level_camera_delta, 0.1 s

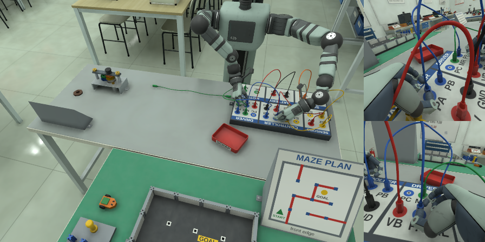R 287 878 932, 55 73 -40, -51 -7 -85, 4, tips 18 27 88, 16 50 91, 5 38 53, -8 37 46. L 412 870 833, -47 77 42, 73 7 68, 12, tips 14 -22 91, 14 -57 92, 6 -36 62, -8 -34 55. Base. Camera 925, -4 73 69, 100 5 0

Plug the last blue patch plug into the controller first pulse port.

R488478509500500500512t498491502i499509500m500498505r500497504 L508472494487499487504t500503499i499498500m500500500r500500500 B500500500
